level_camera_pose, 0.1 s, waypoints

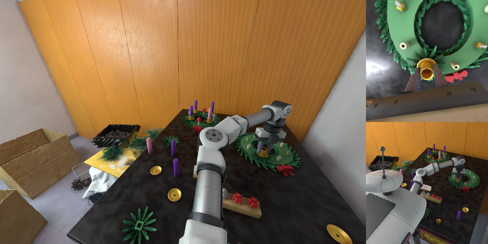R 406 425 491, 0 100 0, 100 0 -8, 30. Base. Head 19 28. Camera 487, 0 47 88, 100 0 0
R602606373500600500600500492030 B500500500 E500500

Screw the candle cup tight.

R602606373500600500569500428026
